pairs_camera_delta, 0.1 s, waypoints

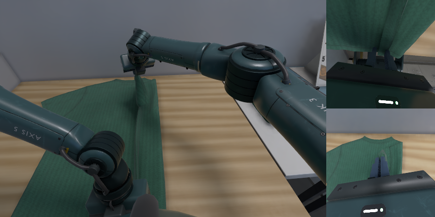R -110 -153 656, -22 13 97, 93 -26 24, 4. L -69 267 352, 16 92 37, 99 -16 -3, 24. Base. Head -5 42. Camera 463, 0 -74 -67

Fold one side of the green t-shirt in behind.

R: position x=+0 y=+0 z=+0 rotation rx=+0.0 ry=+0.0 rz=-0.1 grip=-4 | L: position x=-20 y=+1 z=-1 rotation rx=-0.1 ry=-0.2 rz=+0.2 | base forward=+0 left=+0 turn_left=+0.0 | head pan=-0.2 tilt=-0.1
